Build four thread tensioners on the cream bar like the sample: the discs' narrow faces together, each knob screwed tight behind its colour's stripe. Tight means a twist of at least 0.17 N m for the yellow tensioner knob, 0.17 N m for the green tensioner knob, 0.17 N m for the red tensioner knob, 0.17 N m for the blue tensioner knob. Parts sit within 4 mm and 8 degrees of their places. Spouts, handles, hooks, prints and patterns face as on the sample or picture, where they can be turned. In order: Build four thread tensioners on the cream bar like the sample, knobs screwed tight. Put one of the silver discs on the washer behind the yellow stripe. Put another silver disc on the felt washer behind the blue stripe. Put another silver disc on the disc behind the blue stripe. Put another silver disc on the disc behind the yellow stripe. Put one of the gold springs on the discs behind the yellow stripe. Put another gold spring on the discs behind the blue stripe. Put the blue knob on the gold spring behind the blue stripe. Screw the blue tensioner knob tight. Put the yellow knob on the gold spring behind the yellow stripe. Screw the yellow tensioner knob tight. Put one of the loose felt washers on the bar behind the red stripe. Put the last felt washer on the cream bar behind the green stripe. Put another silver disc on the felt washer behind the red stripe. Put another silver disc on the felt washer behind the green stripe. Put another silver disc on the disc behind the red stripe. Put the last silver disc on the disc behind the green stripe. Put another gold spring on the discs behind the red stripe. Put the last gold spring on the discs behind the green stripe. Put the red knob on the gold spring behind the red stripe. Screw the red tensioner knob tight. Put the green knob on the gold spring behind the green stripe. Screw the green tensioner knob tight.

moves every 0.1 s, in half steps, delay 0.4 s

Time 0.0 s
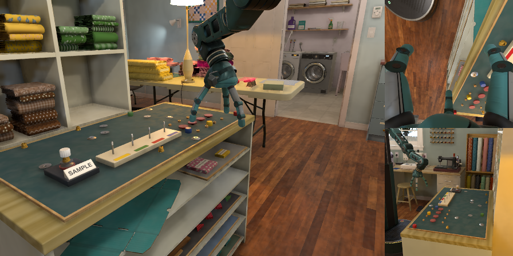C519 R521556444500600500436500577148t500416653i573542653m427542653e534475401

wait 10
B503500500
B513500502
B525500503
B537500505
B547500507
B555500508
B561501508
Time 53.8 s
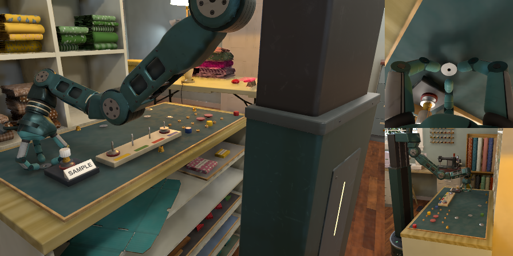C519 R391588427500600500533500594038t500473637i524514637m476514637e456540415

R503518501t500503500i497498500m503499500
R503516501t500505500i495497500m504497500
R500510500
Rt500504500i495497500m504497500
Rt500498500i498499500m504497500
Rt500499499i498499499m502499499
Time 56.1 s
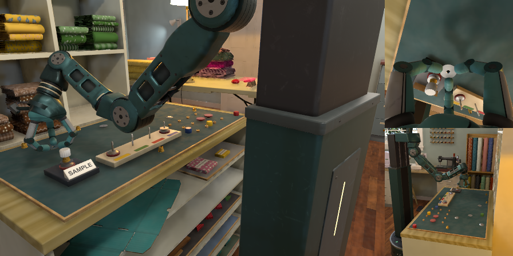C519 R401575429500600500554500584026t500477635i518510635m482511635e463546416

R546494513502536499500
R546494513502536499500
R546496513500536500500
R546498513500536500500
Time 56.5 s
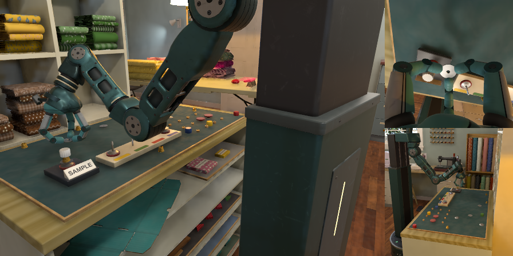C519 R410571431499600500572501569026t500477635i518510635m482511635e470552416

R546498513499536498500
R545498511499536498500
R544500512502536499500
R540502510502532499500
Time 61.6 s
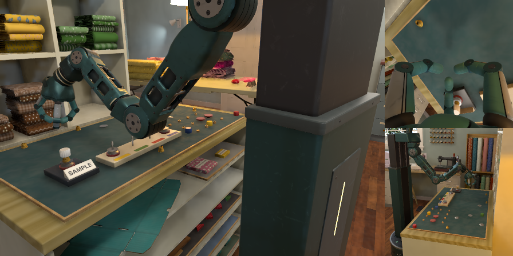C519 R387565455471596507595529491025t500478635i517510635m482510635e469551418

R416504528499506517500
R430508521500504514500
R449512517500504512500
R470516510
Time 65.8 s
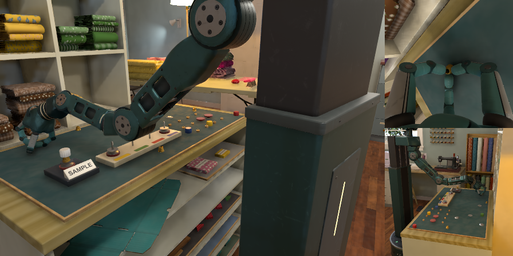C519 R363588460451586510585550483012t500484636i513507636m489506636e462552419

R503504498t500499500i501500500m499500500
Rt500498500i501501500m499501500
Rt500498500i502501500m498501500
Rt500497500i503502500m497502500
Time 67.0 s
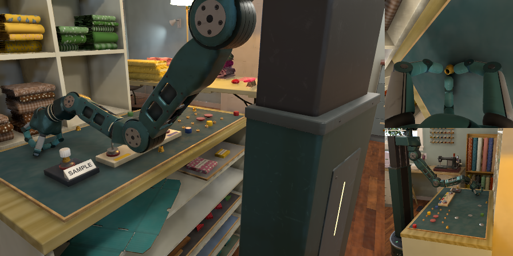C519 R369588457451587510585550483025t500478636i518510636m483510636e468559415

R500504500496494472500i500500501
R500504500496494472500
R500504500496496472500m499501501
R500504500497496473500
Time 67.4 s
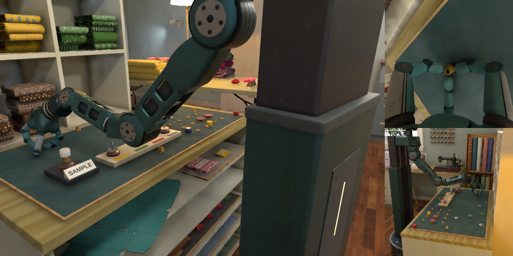C519 R369589457461592508590540484026t500478636i519511636m482510636e465556417

R500502500495494474500
R500502500495494474500
R500502500496496476500
R500502500499498484500
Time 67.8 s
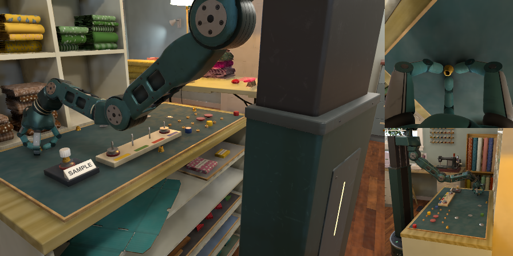C519 R370590457481598504597519487026t500478636i519511636m482510636e456546421

hold
hold
hold
hold
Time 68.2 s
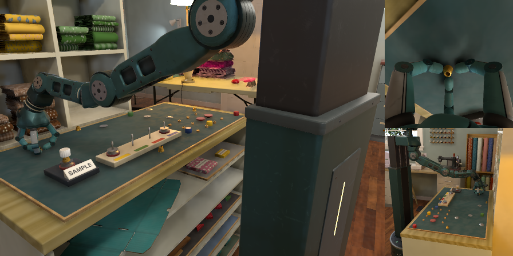C519 R370590457499600500600501490027t500478636i519511637m481511637e447531424

R497502502
R495504503t500503501i497498500m503498500
R495506503t500505501i495497500m505497500
Rt500505500
R500508500t500504500i495497500m504497500
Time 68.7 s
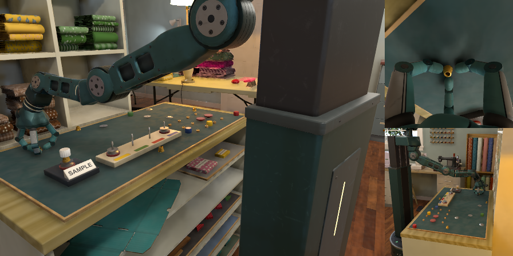C519 R370590457500600501600500490027t500478636i519511637m481511637e446528424

Rt500504500i495497500m504497500
Rt500504500m504498500
Rt500501499i497498498m502499498
Rt500505495i491495493m508495493
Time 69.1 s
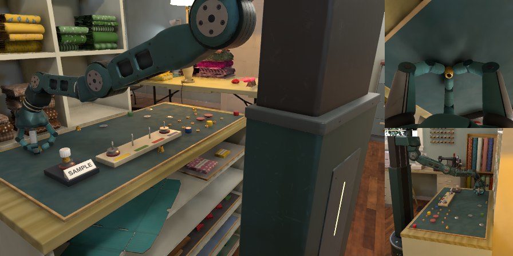C519 R369590457500600501600500490020t500482637i516509637m484509637e445525425

Rt500509492i486492488m514492489
R500506500t500511492i484491487m515491488
R500496500i484491488e498486501
R499482498e498472501
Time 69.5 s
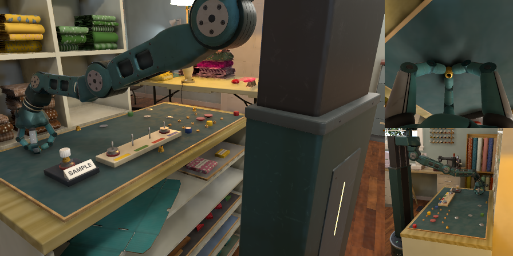C519 R369590458500600501600500490015t500484637i514508638m486508637e445525425

R499466498e500464500
R502464499e500466500
R503478501
hold
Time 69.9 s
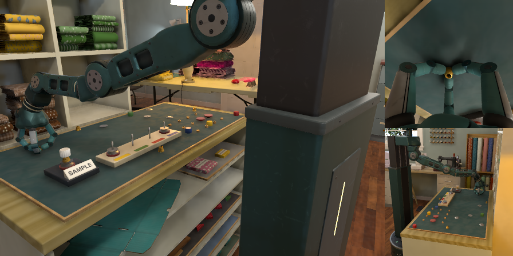C519 R370590457500600500600500490015t500484636i514508637m486508636e445524425

hold
hold
hold
hold
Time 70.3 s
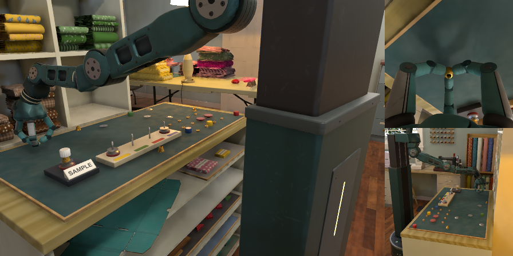C519 R369584457500600501600500490015t500484636i514508637m486508636e445518425

R502486499
R508474497
R526466493
R541462490
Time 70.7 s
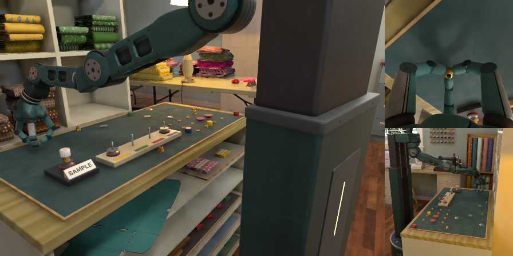C519 R369584457500600500600500490015t500484636i514508637m486508636e445518425

R560466485499502498500
R578470480499504498500
R590476477499504498500
R597482473499504498500
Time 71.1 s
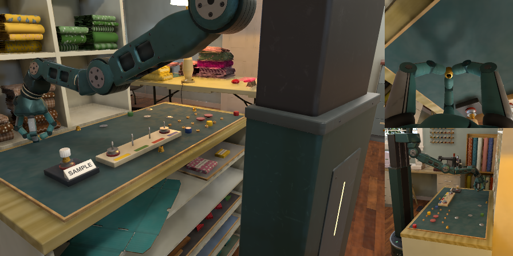C519 R372579457500600501600500490015t500484636i514508637m486508636e448525424

R603488471499504498500
R606492472499506498500
R606494472499506498500
R606496472498506497500
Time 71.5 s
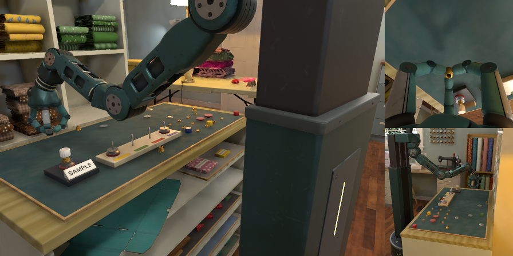C519 R388572453499600501599501488015t500484636i514508637m486508636e458541420

R602498474498506497500
R598502475499508498500
R586504478499508498500
R570508483498506497500
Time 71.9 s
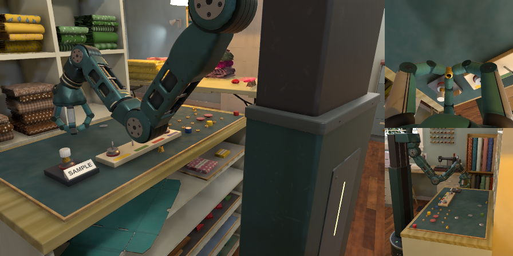C519 R408570447499600501599501484015t500484636i514508637m486508636e472554415

R549514487498504497500
R524520494
R508518497
R500510500
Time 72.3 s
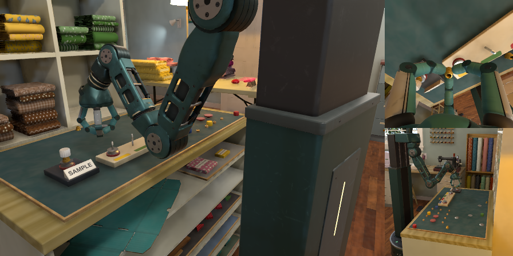C519 R432570441499600501598501478015t500484636i514508637m486508636e484562411

hold
hold
hold
hold
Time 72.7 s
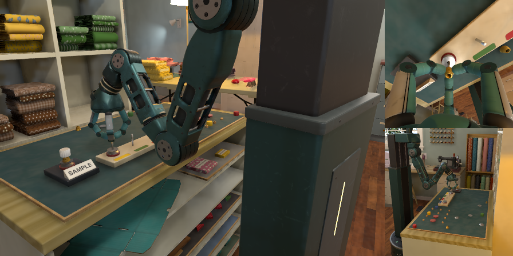C519 R439573439500600500597500477015t500484636i514508637m486508636e490565408

R500502500
R498506501
R501510502
R500512500
R500518500
R500522500
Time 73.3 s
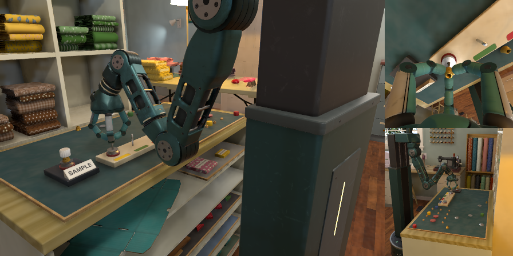C519 R438574439500600500597500477015t500484636i514508637m486508636e490565408

R500522500
R500518500t500508495i487493490m512493492
R500512500t500503498i495497497m504498497
R500508500t500499500i501500500m499500500
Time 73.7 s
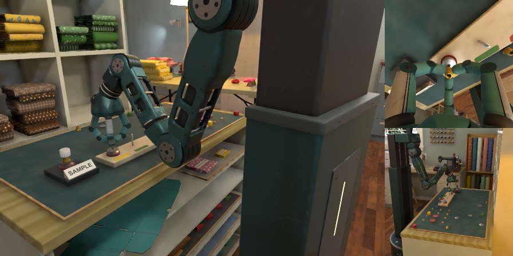C519 R438577439500600500597500477015t500484636i514508637m486508636e492566406

Rt500498500i501501500m499501500
Rt500497500i502501500m498501500
Rt500497500i503502500m497502500
Rt500496500i504502500m496502500
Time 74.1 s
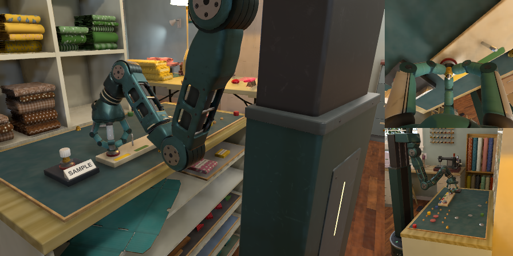C519 R438581439500600500597500477015t500484636i514508637m486508636e494567405

hold
hold
R498484501
R498468504501500502500
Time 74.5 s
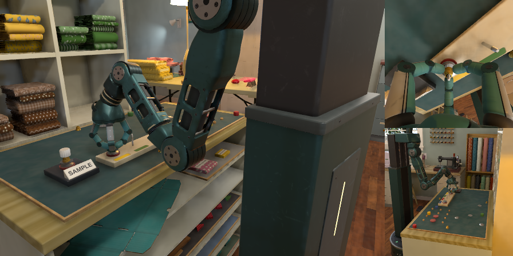C519 R438581439500600500597500477020t500481636i515509637m485509636e494567404

R492450513501502502500
R482436524502504503500
R468436540503506508500
R455444555504508509500
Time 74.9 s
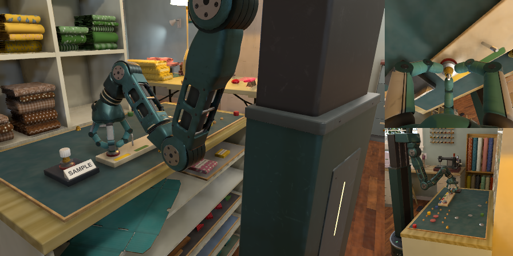C519 R438580439500600500597500477026t500478636i518511637m482511637e494567405

R445456566504510514500
R443466573505512516500
R440476577507510515500
R437484579507510515500
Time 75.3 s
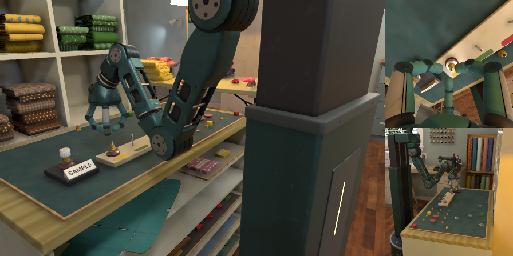C519 R434567444497600502597504474026t500478636i518511637m482511637e485562413

R437492579508510516500
R437496579508508516500
R437500579508508516500
R437500579509508518500
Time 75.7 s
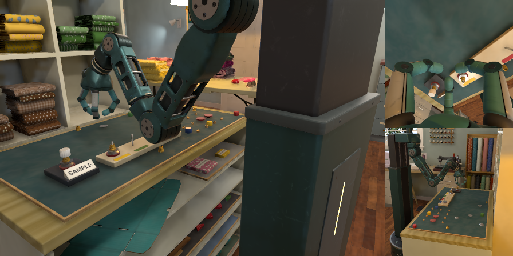C519 R423560458488599505594513467026t500478636i518511637m482511637e478555422

R437502579509506518500
R437504579506506517500
R437504579506506517500
R436504577508506516500
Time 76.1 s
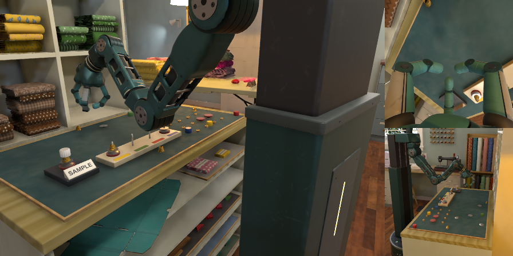C519 R407558478477597511589526462026t500478636i518511637m482511637e473548429

R441506571510506515500
R449506564507504515500
R458508553506504513500
R468508540505504508500
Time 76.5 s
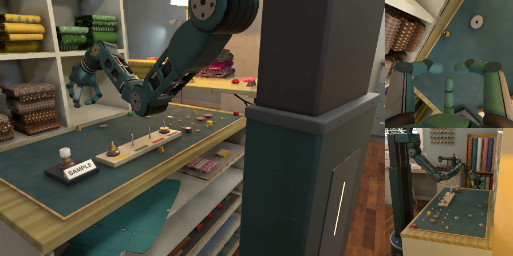C519 R393558495466593517583538459026t500478636i518511637m482511637e469540436

R483516521503502505500
R494518509502500503500
R499514503
hold
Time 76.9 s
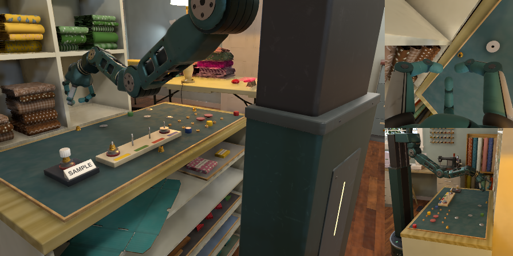C519 R382559509459589522578546458026t500478636i518511637m482511637e464528442

hold
hold
hold
R500510500e500510500
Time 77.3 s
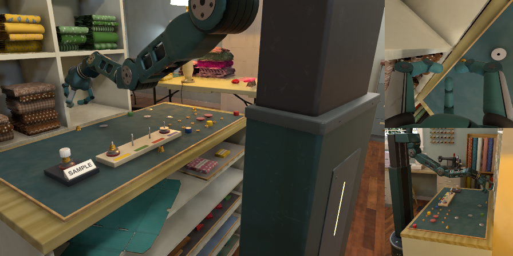C519 R379562513456587524576550458026t500478636i518511637m482511637e463524444

R500526500e500528500
R500542500e500542500
R500548500e500546500
R500548500e500544500
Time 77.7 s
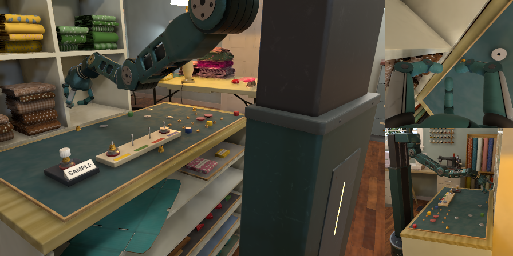C519 R379562513456587524576550459026t500478636i518511637m482511637e463525444

R500542500e500542500
R500528500e500536500
hold
hold
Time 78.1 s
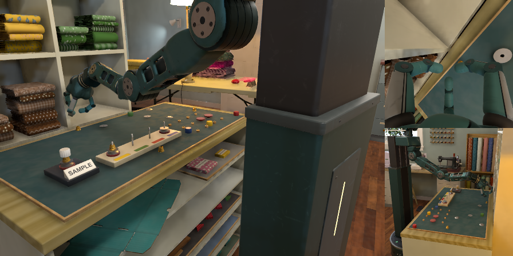C519 R379572513456587524576550458026t500478636i518511637m482511637e463532444

hold
hold
hold
hold
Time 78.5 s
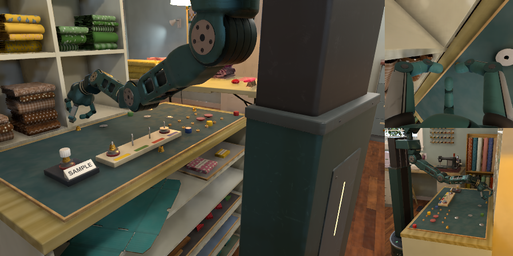C519 R379577513456587524576550459026t500478636i518511637m482511637e463540444

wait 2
R499524498
R499546498
R500554500
R500546500t500503500i497498500m502499500
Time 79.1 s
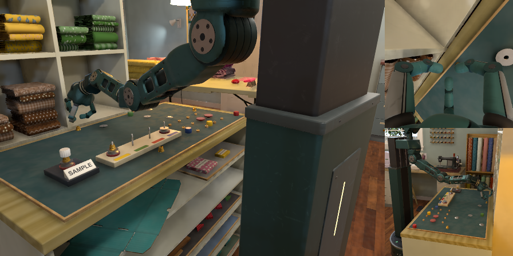C519 R379577513456587524576550458026t500478636i518511637m482511637e463539444

R500528500t500506500i495497500m504497500
R500512500
Rt500504500i495497500m504497500
R502502499t500504500i495497500m504497500
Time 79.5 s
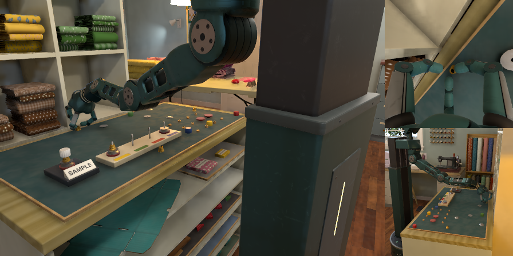C519 R379586513456587524576550458026t500478636i518511637m482511637e463539444

R509500492t500499500i499499499m501500499
R520500482t500500499i498499497m502499498
R529502474
R533502469t500502499i498499499m502499499
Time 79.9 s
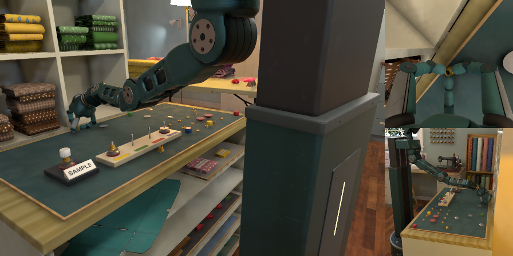C519 R379588513456587524576550459016t500484636i514508637m485508637e463538444

R536500467
R538502466i499499501
R536502467m501499500
R534502468m501499500
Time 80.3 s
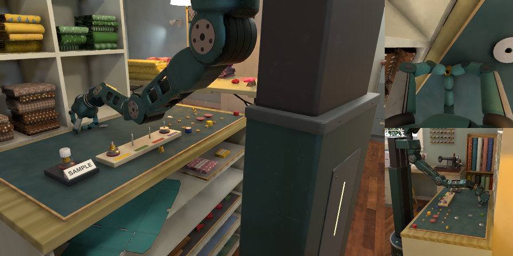C519 R384588509456587524576550459013t500484636i512507635m487508636e467548440

R530504473
R522504479
R511504488t500501500m500499500
Rt500499500i501500500m499500500
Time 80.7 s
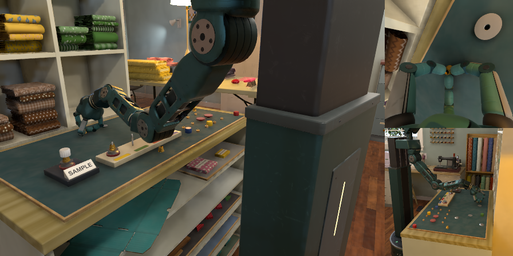C519 R392588501456586524576550459012t500484636i511506636m488507636e473560433

Ri501501500m498501500
Rt500498500i502501500
Rt500497500i503502500m497502500
Rt500494500i506504500m496503500
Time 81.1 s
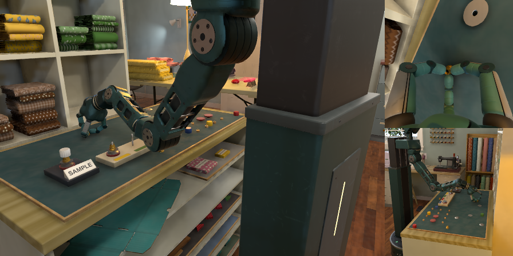C519 R396588497456586524576550459012t500484636i511507636m488507636e477565429

hold
R500500500t500498500i505503500m496502501
Rm497502501
R500502500499500498500i503502500m497502501
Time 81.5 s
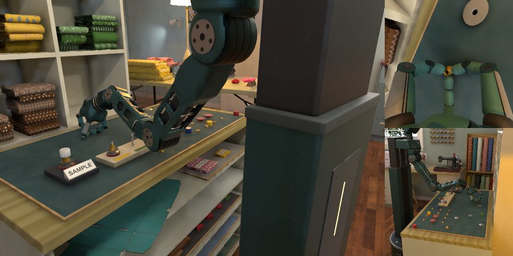C519 R396589497456587524576550458017t500481636i513508636m486508636e477565429

R500502500495498489500i502501501
R498504501491496479500
R498504501489494476500i500500501m498501501
R500504500488494474500
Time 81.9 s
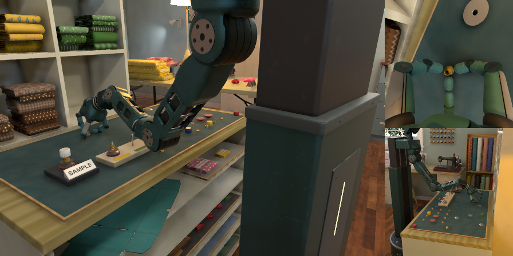C519 R396588497456587524576550458026t500478636i518511636m482510636e477565429

R500504500486494475500
R500504500488494477500
R500504500489494476500
R500504500488496474500
